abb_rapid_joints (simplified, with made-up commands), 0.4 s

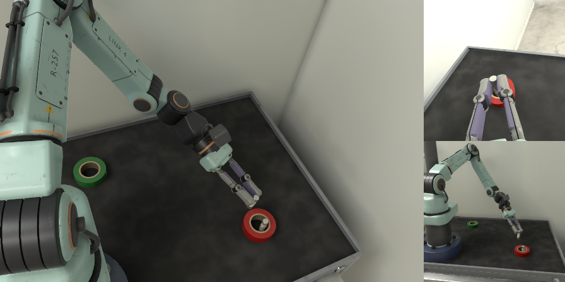R joints -76 65 -35 119 29 28 -76, 323 52 92, 44 -78 -44, -87 -49 0, 9. Camera 56 -210 660, 34 53 -77, 90 -41 12
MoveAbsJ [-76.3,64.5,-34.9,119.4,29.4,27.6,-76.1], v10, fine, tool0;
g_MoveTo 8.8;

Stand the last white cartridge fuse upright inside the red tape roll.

MoveAbsJ [-76.2,73.8,-34.4,114.5,33.3,30.0,-73.4], v100, fine, tool0;
g_MoveTo 5.9;
